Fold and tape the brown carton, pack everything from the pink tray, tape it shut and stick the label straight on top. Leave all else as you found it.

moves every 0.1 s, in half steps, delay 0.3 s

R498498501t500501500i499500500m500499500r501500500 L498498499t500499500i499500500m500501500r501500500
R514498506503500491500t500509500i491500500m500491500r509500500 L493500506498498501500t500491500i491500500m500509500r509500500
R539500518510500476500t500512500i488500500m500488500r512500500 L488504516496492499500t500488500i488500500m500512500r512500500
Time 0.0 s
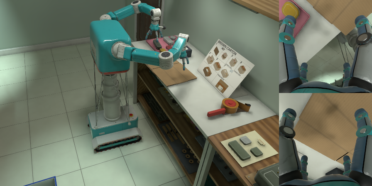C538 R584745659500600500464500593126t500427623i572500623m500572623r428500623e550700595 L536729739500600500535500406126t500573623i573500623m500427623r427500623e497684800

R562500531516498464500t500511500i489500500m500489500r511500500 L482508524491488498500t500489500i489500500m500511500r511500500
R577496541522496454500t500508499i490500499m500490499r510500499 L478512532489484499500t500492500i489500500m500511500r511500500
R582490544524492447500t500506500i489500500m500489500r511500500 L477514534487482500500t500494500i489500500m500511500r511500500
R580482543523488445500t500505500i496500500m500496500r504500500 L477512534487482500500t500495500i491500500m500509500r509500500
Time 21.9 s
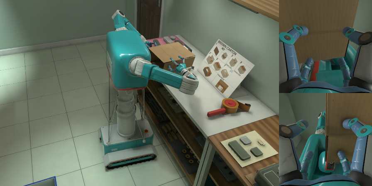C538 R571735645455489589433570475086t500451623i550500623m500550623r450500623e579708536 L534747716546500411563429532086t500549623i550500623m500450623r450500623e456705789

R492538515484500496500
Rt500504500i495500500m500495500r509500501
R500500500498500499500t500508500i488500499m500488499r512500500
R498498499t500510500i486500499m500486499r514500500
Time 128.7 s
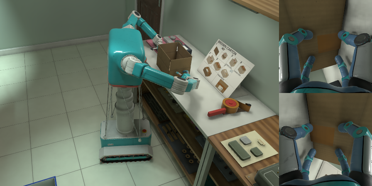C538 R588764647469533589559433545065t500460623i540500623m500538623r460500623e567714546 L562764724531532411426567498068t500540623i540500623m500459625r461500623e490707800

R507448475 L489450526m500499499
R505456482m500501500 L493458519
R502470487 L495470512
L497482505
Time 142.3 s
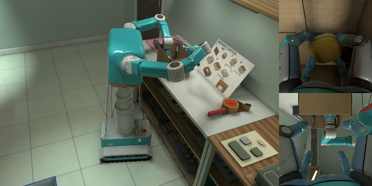C538 R593707633473558577420442515085t500451623i549500623m500549623r451500623e559685539 L562772699500600500456500410054t500535623i535500622m500468622r468500622e547703768

Lt500491498i487502497m503509498r507503498
Lt500501500i500500501m500500501r501500500
Lt500501500i501500500m500499500r499500500
Lt500502500i502500500m500498500r497500500
Lt500503500i503500499m500497499r496500500
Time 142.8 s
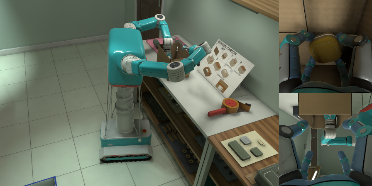C538 R593707633473558577420442515085t500451623i549500623m500549623r451500623e559685539 L562772699500600500456500410057t500536623i537500623m500466623r467500622e547703768

Lt500508500i507500500m500491500r490500500
Lt500507500m500491500
Li504500500
Lt500501500
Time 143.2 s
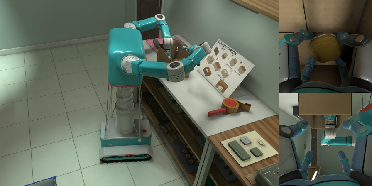C538 R593707633473558577420442515085t500451623i549500623m500549623r451500623e559685539 L562772699500600500456500410067t500542623i542500623m500461623r461500623e547703768

hold
L498484501
L498460501
L502434499
L503416497
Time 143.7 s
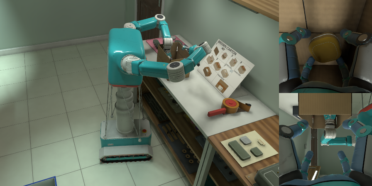C538 R593707633473558577420442515085t500451623i549500623m500549623r451500623e559685539 L562772699500600500456500410074t500544623i544500623m500456623r457500622e547702768

L505408496
L509408495
L512408492
L514408492e496452487
